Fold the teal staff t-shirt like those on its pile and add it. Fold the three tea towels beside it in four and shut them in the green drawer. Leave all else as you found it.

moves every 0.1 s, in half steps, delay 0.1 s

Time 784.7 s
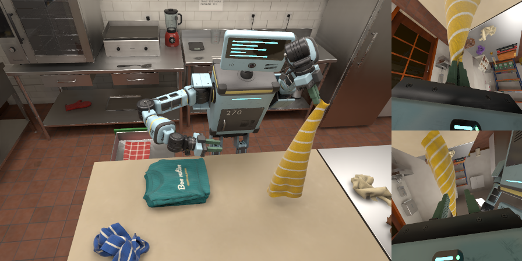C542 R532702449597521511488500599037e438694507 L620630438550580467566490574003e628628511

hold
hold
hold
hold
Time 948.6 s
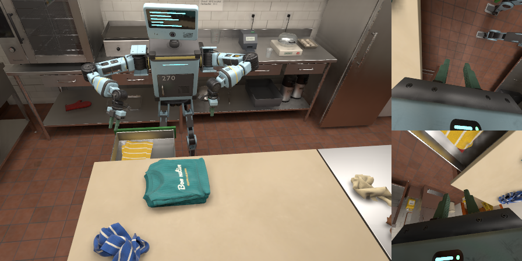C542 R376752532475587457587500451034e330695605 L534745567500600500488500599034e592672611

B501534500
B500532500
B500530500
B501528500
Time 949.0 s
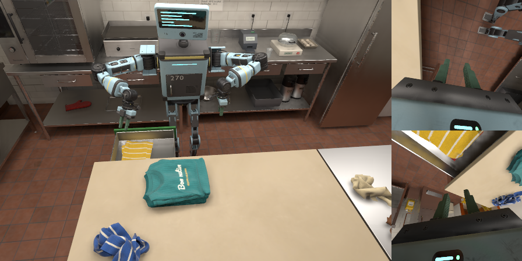C542 R391752534475587457587501451034e346695607 L549745569500600500488500599034e607672613

B501527500
B500525500
B500522500
B500519500
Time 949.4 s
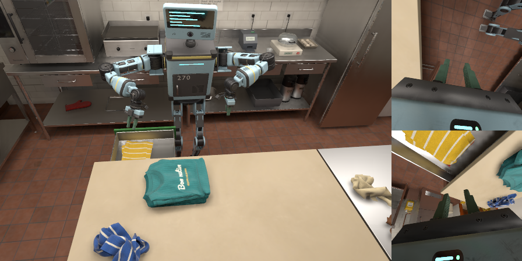C542 R402752535475587457587501451034e358695608 L560745570500600500488500599034e619672614

B500517500
B501514500
B501512500
B500509500
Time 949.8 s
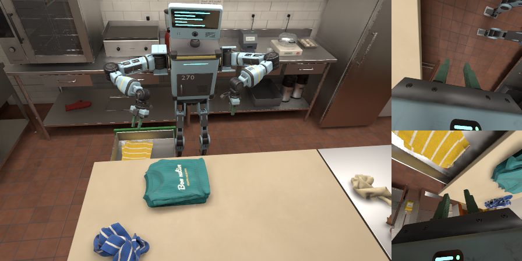C542 R409752536475587456587500451034e365695609 L567745571500600500488500599034e627672615

B500506500
B500503500
B502503500
L499500499 B508507500
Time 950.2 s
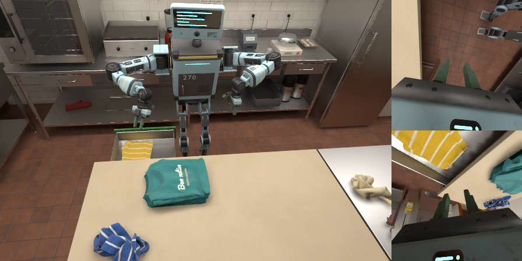C542 R412752536475587456587500451034e368695609 L569745571500600500488500599034e630672615

B517515500
B525522500
B531527500
B534530500
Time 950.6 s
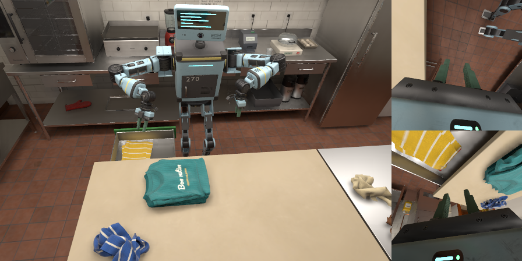C542 R419752529475587456587500451034e375695604 L577745564501600500488500599034e636672609

B534530500
B530527500
B524521500
B516514500
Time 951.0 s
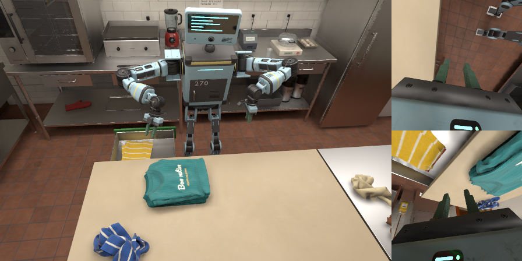C542 R434752516475587457587501451034e389695591 L592745550500600500488500599034e651672596

B507506500
B505500500
B512498500
B523497500
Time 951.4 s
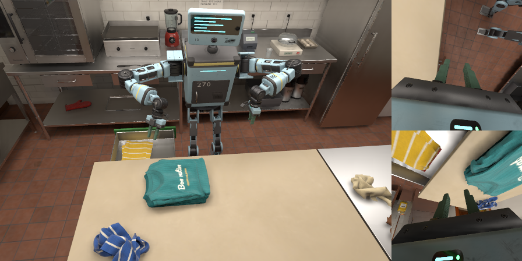C542 R437752513475586456587500451034e394695586 L595745548500600500488500599034e655672591

B533497500
B543497500
B550497499
B556496499
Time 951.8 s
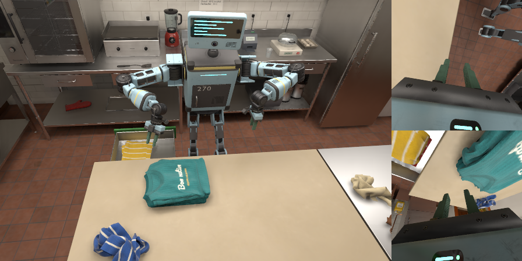C542 R437752496475587456587500451034e394695572 L595745531500600500488500599034e656672578

B561496500
B565496500
B567495500
B566495500
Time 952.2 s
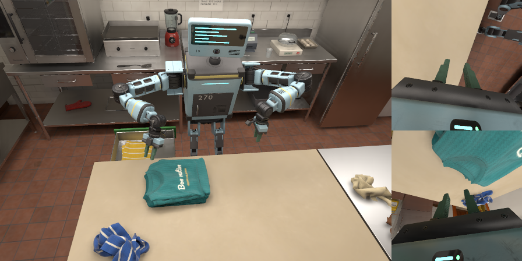C542 R439752469475587456587500451034e395695546 L596745503500600500489500599034e657672551

B564495500
B561495499
B557496499
B552496500
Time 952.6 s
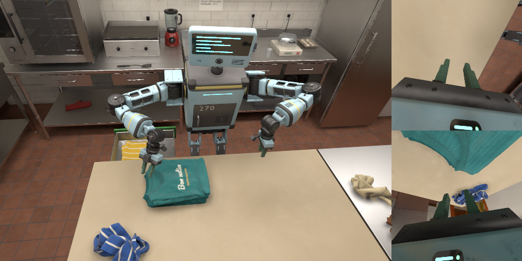C542 R439753440475587457587500451034e396695517 L597745475500600500489500599034e658672522

B544497500
B536497500
B527498500
B517499500
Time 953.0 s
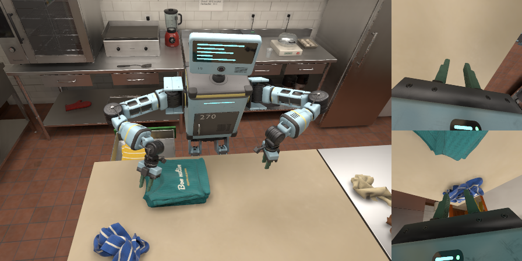C542 R440753421475587457587501451034e397695497 L598745456500600500489500599034e659672501

hold
hold
hold
hold
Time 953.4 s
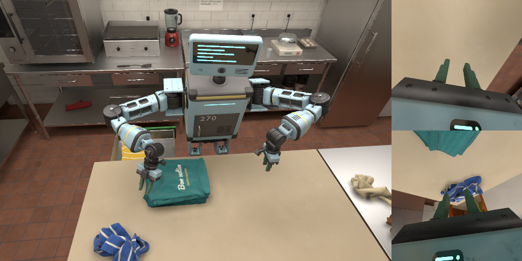C542 R440752419475587457587500451034e397695492 L599745454500600500489500599034e659672497

hold
hold
hold
hold
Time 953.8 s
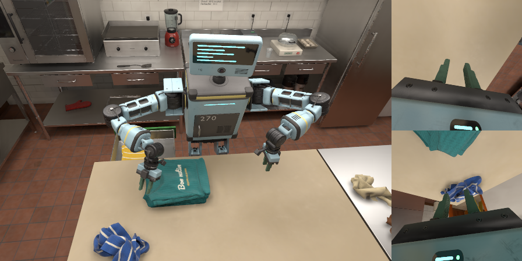C542 R440753419475587457587500451034e397695493 L598745453500600500489500599034e659672497

hold
hold
R493502485
R485504469501500499500
